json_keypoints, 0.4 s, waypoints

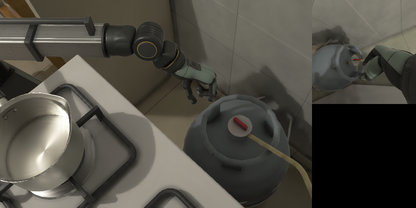R 787 312 604, 24 -31 -92, 82 57 2, 17, tips 15 24 124, 16 69 125, 6 43 74, -10 40 66. Camera 1007 -76 1411, -35 34 -87, 84 52 -14
{"arm": {"points": [758.5, 348.7, 714.7, 772.3, 301.0, 603.9, 802.7, 322.3, 604.7], "thumb": [15.2, 23.9, 124.4], "index": [15.5, 68.6, 125.3], "middle": [6.0, 43.5, 74.0], "ring": [-10.2, 40.2, 66.2]}}

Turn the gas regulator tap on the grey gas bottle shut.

{"arm": {"points": [816.7, 382.7, 669.8, 856.1, 331.1, 568.1, 872.2, 350.6, 567.5], "thumb": [15.4, 35.0, 122.3], "index": [16.1, 57.5, 123.1], "middle": [6.0, 43.5, 72.5], "ring": [-10.2, 40.3, 64.6]}}
